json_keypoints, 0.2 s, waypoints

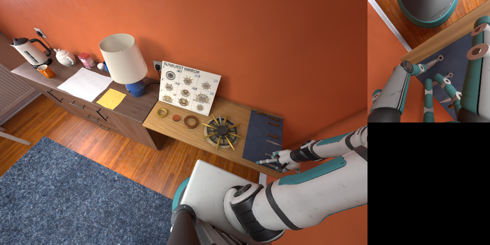R 380 -218 52, 0 1 -100, 100 9 0, 25, tips 0 -20 146, 113 -36 129, 12 17 147, -12 16 146, -112 -37 130. Base. Camera 2 212 830, 46 20 -87, 40 -91 0
{"arm": {"points": [379.5, -219.3, 171.9, 357.4, -220.4, 51.9, 401.7, -216.3, 51.9], "thumb": [0.0, -20.1, 146.1], "index": [112.8, -36.2, 129.2], "middle": [12.0, 16.9, 146.6], "ring": [-11.8, 16.2, 146.1], "little": [-112.4, -36.6, 129.6]}, "base": [0.0, 0.0, 0.000]}

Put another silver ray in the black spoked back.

{"arm": {"points": [377.6, -225.3, 163.1, 355.3, -226.9, 43.2, 398.5, -224.5, 43.0], "thumb": [0.0, -19.9, 146.0], "index": [113.1, -36.2, 129.7], "middle": [11.3, 15.9, 146.5], "ring": [-11.2, 16.7, 146.3], "little": [-112.6, -36.7, 129.5]}, "base": [0.2, 0.0, 0.001]}
